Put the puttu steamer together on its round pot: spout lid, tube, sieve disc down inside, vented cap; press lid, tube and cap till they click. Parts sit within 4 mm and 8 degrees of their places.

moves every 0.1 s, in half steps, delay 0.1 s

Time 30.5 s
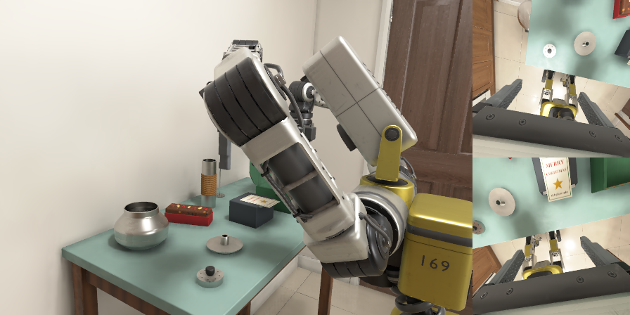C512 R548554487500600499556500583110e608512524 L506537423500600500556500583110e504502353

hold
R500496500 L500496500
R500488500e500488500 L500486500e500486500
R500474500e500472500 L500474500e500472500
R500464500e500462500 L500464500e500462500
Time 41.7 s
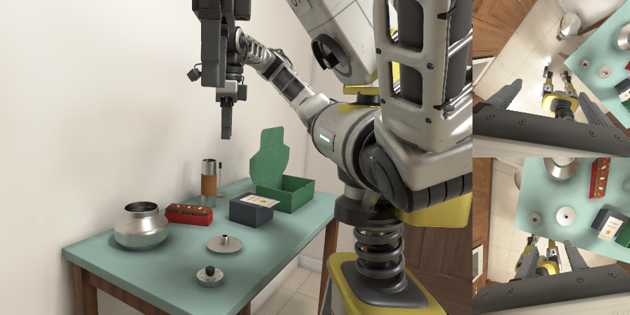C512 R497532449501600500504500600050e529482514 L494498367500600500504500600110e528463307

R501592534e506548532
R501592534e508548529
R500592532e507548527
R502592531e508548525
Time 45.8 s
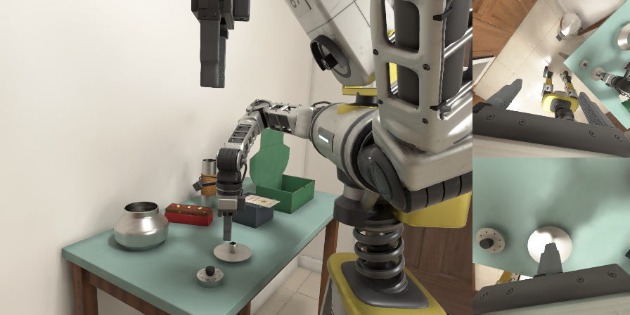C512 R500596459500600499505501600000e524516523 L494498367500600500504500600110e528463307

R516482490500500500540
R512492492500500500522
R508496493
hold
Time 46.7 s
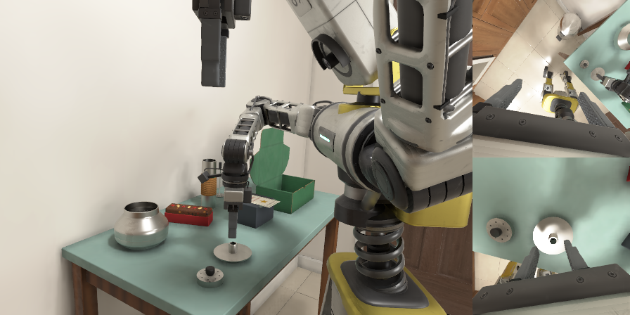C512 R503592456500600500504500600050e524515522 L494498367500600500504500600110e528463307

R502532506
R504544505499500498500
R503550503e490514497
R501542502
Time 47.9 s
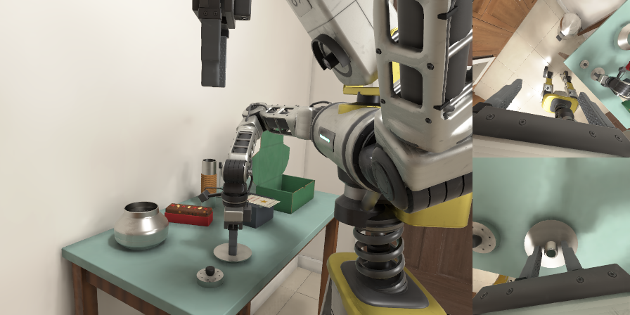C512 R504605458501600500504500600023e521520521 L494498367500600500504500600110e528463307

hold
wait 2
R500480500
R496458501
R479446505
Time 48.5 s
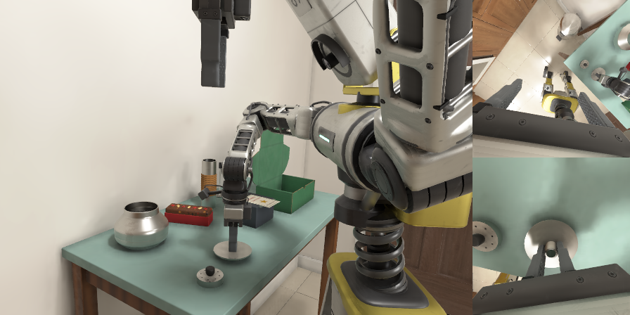C512 R503601458500600500504500600023e523518522 L494498367500600500504500600110e528463307

R460442512
R440442516
R428446518
R420450519e489472491
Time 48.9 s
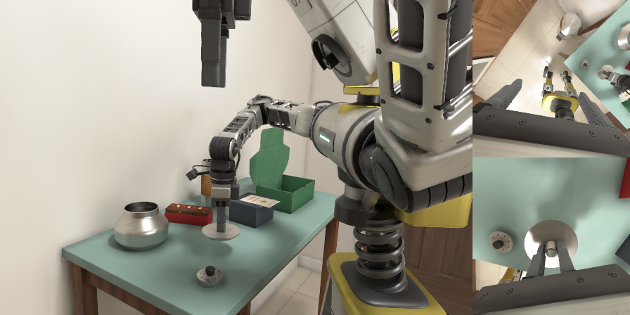C512 R491588461501600500504500600023e524513522 L494498367500600500504500600110e528463307

R418452519e483474487
R417454522e480478484
R417456522
R417456522
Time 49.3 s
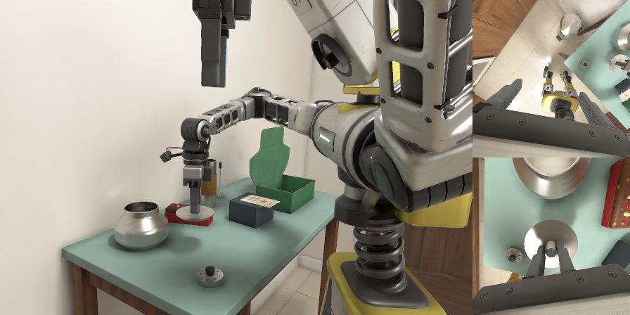C512 R475579465501600499504501600023e521509520 L494498367500600500504500600110e528463307

R416458520
R416460520
R415460523
R413462523
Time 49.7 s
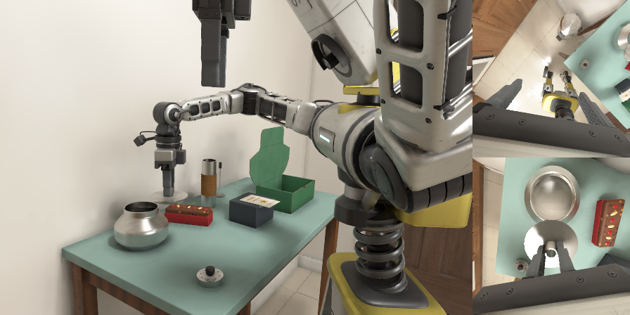C512 R454569471501600499504501600023e512506512 L494498367500600500504500600110e528463307

R414466521
R426474519e462490456
R438482517
R454492513
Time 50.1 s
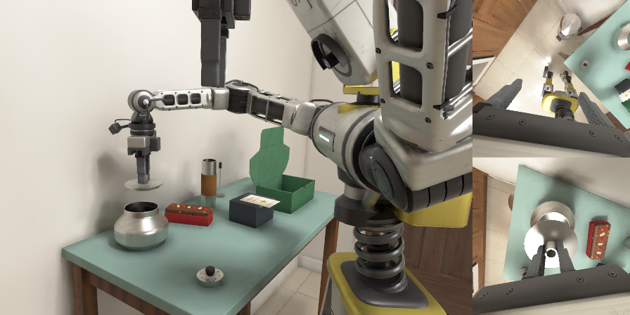C512 R439563474501600499504501600023e505504505 L494498367500600500504500600110e528463307

R471504508
R484508503
R492506503
R498502501
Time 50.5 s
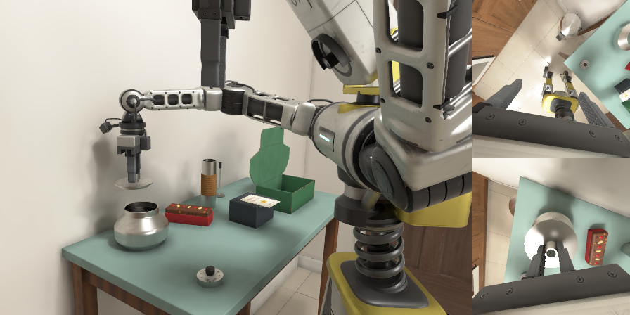C512 R433564476501600500504500600023e501505500 L494498367500600500504500600110e528463307

hold
R500500500
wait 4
R510516499
R518534498
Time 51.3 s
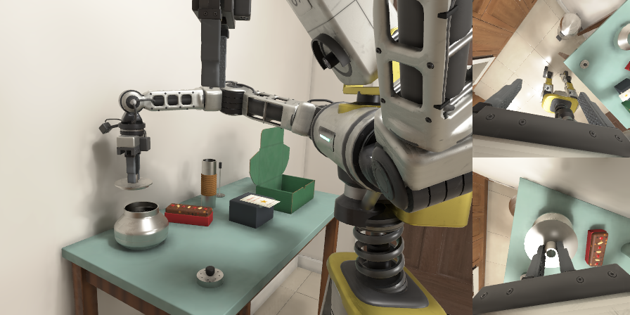C512 R433564476500600500504500600023e501506500 L494498367500600500504500600110e528463307

R523550499
R523556499
R515546499
R504530501
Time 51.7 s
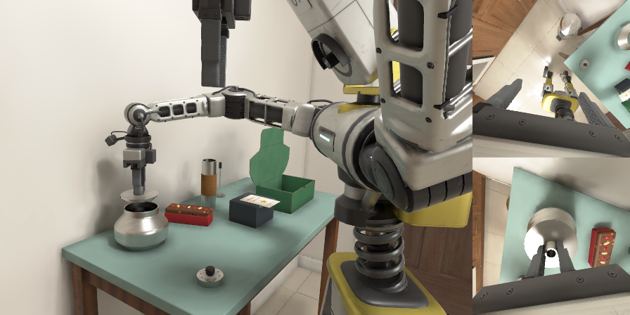C512 R438575475501600500504500600023e503510504 L494498367500600500504500600110e528463307

R500518500
R499514498
R499510498
R500506500
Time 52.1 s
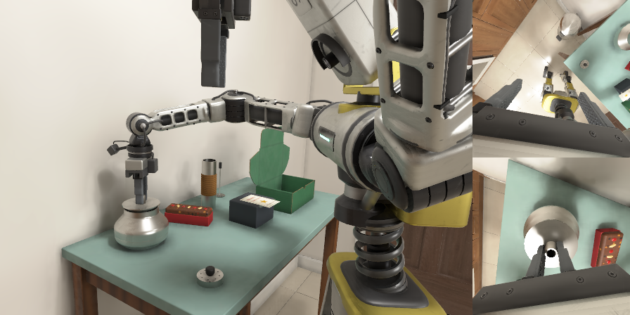C512 R438580475501600500504500600023e503512504 L494498367500600500504500600110e528463307

hold
hold
hold
R500508500
R500518500
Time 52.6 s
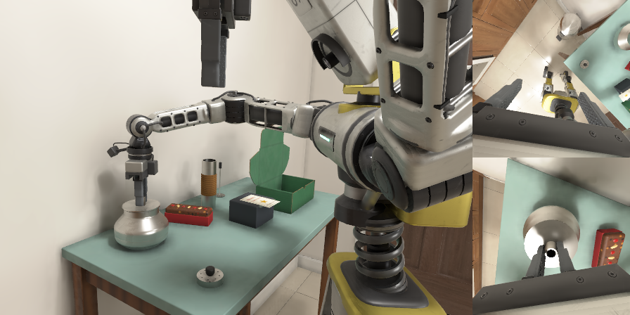C512 R438580475500600500504500600023e503512504 L494498367500600500504500600110e528463307

R500522500
R500528500
R500532500
R500536500
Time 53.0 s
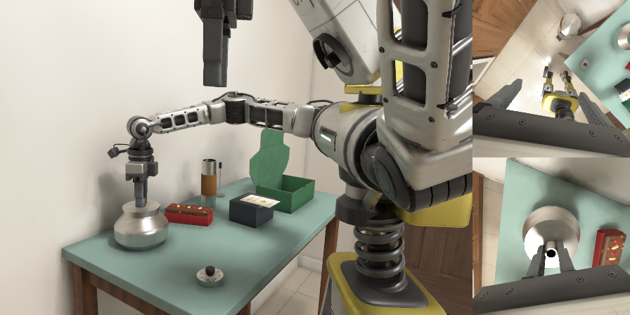C512 R438581476500600500505500600023e503513504 L494498367500600500504500600110e528463307

R500536500
R502530499
R502522499
R502512499
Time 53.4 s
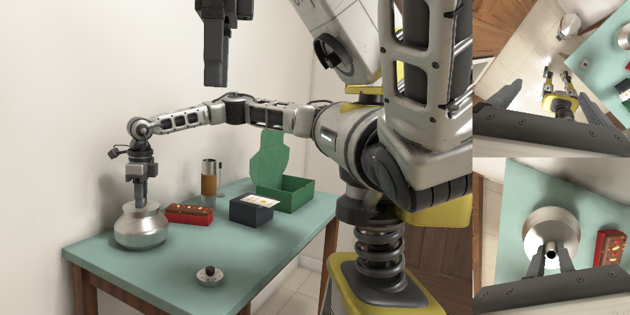C512 R438582476500600500505500600023e503513503 L494498366500600500504500600110e528463307

R502502499
R502494499
R501490497
R499486498
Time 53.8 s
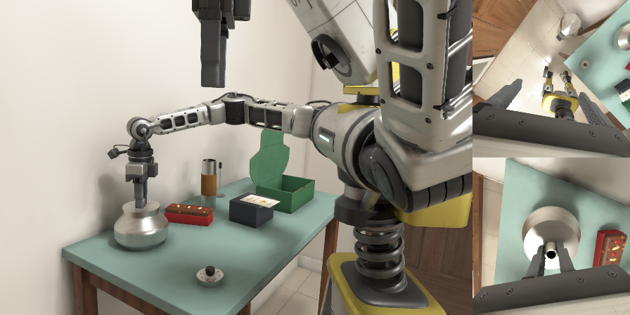C512 R438582476500600500504500600023e503513504 L493498367500600500504500600110e528463307

hold
hold
hold
R502502499
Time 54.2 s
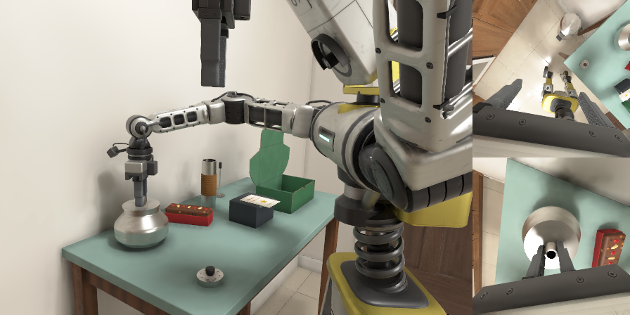C512 R438581475501600500504500600023e503512504 L494498367500600500504500600110e528463307

R502506499
R500506500
R500500500500500500527
hold
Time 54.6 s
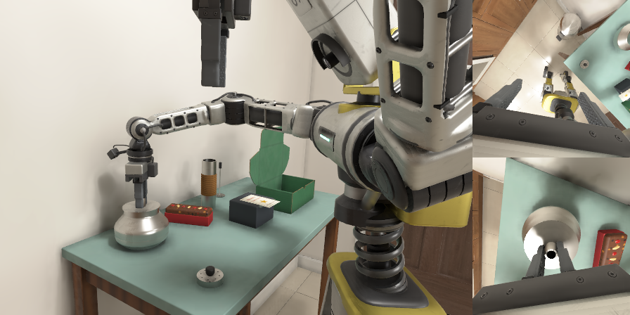C512 R438582475500600500504500600041e503513504 L494498367500600500504500600110e528463307

hold
hold
R501498502
R501480502500502500500e502482499
R501458504500504500500
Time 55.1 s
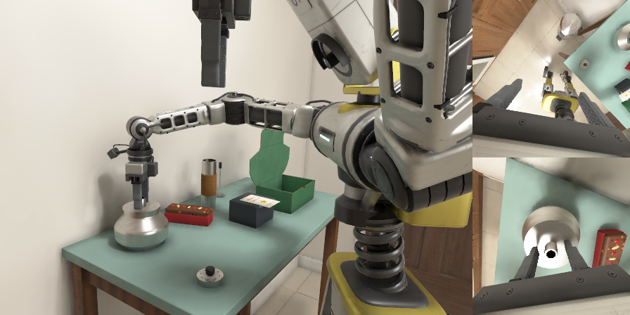C512 R438580476500600500505500600050e503511504 L494498367500600500504500600110e528463307

R508440510500510500500
R514432523500516500500
R525434542500520500500
R535440560500522500536
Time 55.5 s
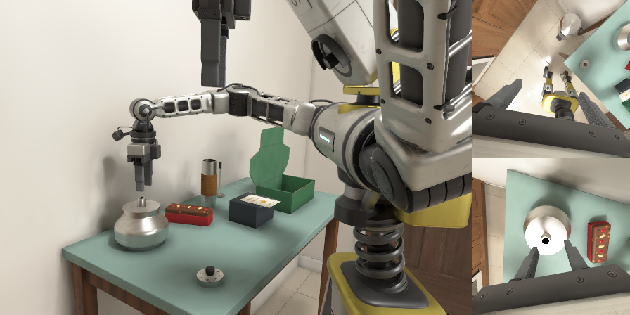C512 R441566481500600500516500599050e508505508 L494498367500600500504500600110e528463307

R541450571500522500500
R543462576500522500500
R546472579500522500500
R547476583500522500500
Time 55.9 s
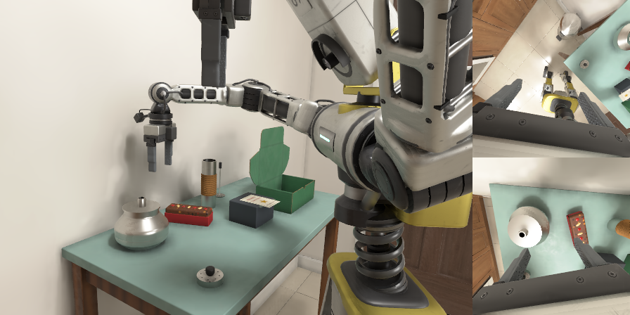C512 R451557497499600500533501595086e520504518 L494498367500600500504500600110e528463307

R548482585500522500500
R547486583501522497500
R547488583501522497500e551504525
R548490585500522500500
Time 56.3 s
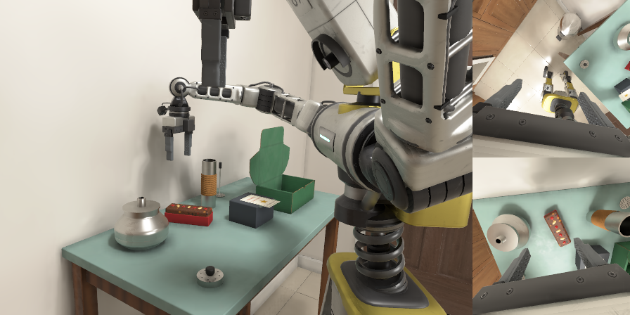C512 R460553514500600500546500589086e530505524 L494498367500600500504500600110e528463307

R548494585500522500500
R548496585500522500500
R548496585502522499500
R547498583502522499500
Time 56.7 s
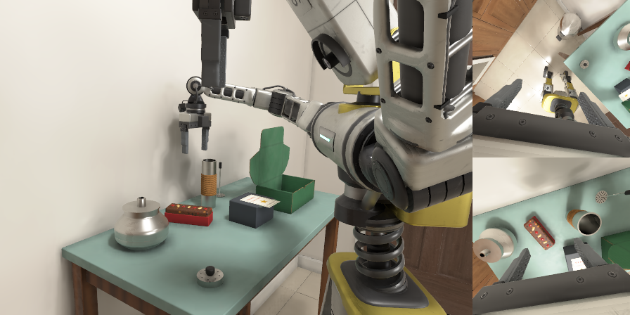C512 R472552535500600500563500578086e544509530 L494498367500600500504500600110e528463307

R541504573500520500500
R533508561500516500500
R523512543502512499500
R516514528502508499500
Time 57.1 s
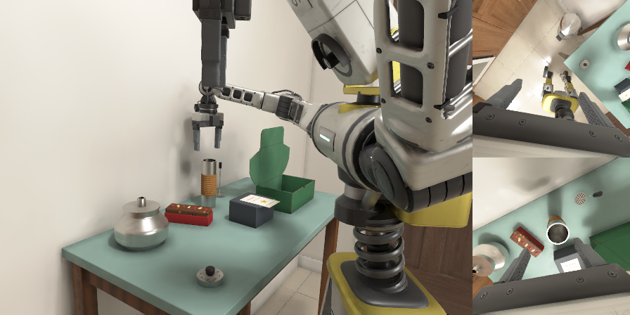C512 R480553548499600500571501570086e548512531 L494498367500600500504500600110e528463307

R507512515500504500500
R502508506500502500500
R501504502
hold
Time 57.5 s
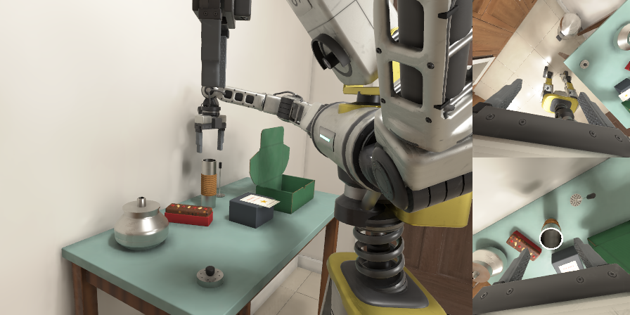C512 R481555551500600500573500568086e550513531 L494498367500600500504500600110e528463307

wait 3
R498522501
R497548503
R497568503499502498500
R498578501
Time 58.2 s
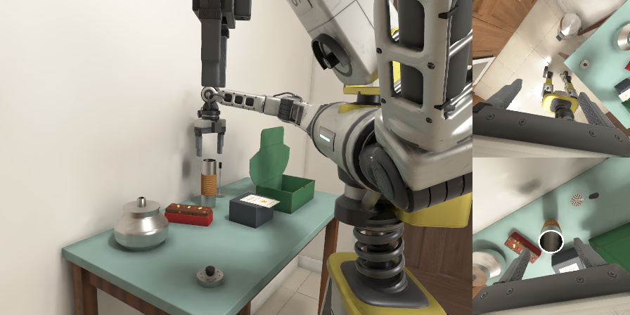C512 R481562551500600500573500568086e550514531 L494498367500600500504500600110e528463307

R500582500
R500580500
R500562500
R500540500
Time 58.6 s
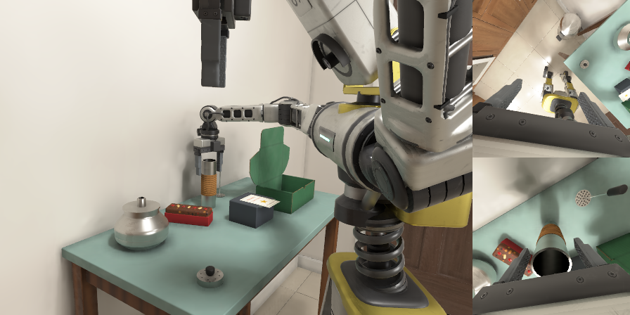C512 R481580551501600500574499567086e549517531 L494498367500600500504500600110e528463307

R500524500
R500514500
hold
hold
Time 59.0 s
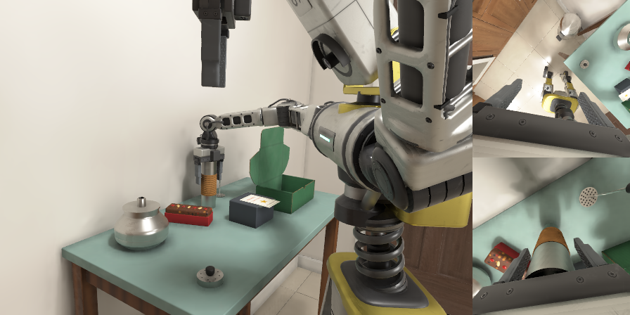C512 R481585551500600500574500567086e549517531 L494498367500600500504500600110e528463307

R500500500500500500460
R500500500500500500460
R500500500500500500460
R500500500500500500490
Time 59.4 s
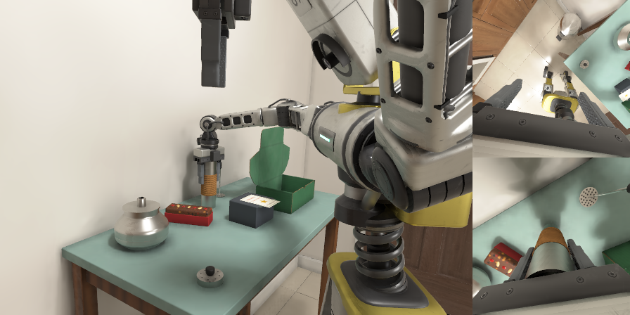C512 R481585551500600500574500567058e549517531 L494498367500600500504500600110e528463307

R500500500500500500490
R500500500500500500490
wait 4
R500478500
R499458496
R489446479500506500500e499486498
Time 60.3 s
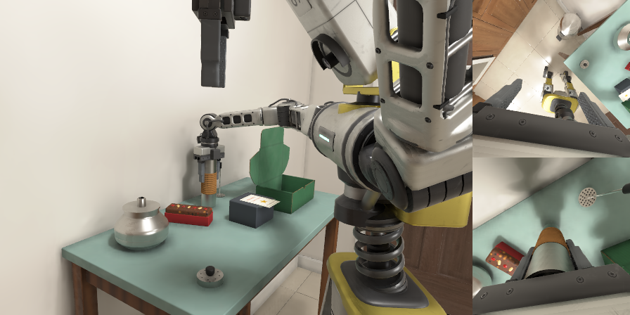C512 R481582551500600500574500567058e549517531 L494498367500600500504500600110e528463307

R477442457500512500500e490480495
R465446440500516500500
R459452429500518500500
R457456424500520500500
